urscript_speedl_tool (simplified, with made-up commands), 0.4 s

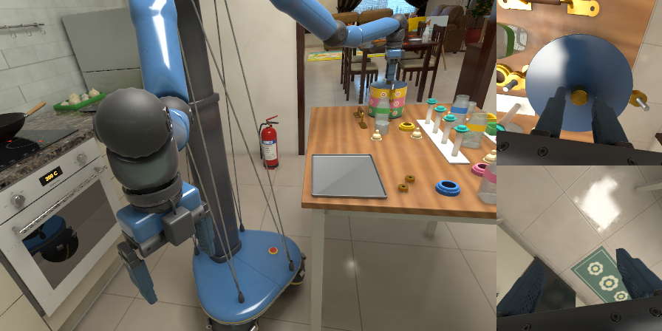R -134 319 293, 0 100 0, 67 0 74, 94. L 624 339 1351, 1 100 1, 25 -1 97, 36. Base. Camera 519, -5 48 88, 99 10 0

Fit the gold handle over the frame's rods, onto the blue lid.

right: speedl(in_tool([0.000, 0.000, 0.000, 0.00, 0.00, 0.00]), a=5)
right: rq_move(0)
left: speedl(in_tool([0.043, -0.030, -0.040, 0.01, 0.01, 0.52]), a=5)
left: rq_move(157)
set_base([0.000, 0.000, 0.000])
